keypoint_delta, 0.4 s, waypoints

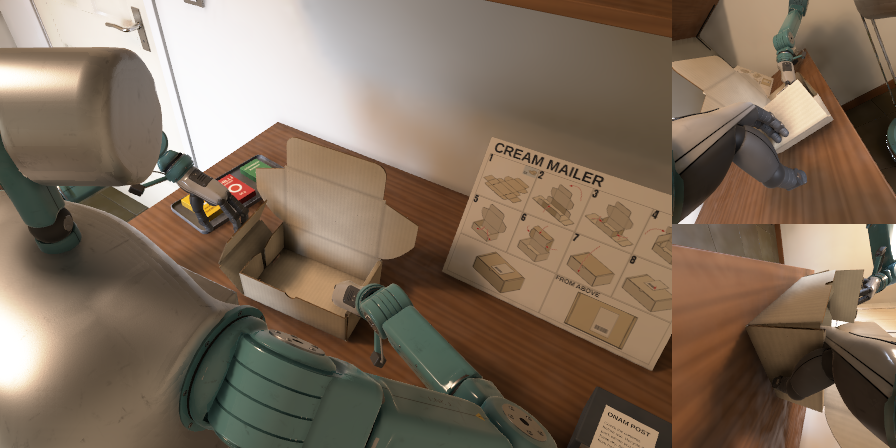R 29 825 666, 32 78 54, -86 0 51, 4, tips 12 37 123, 19 55 123, 5 56 124. L -261 741 806, 16 98 -8, -94 18 30, 58, tips 15 -10 124, 21 -83 125, 4 -83 126. Base. Camera 847, -2 68 74, 100 3 0

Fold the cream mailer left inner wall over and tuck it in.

R502513499498497504505497500t506528487i501486494m500493497 L546496495517503502514488478t500500500m501500500 B500500500
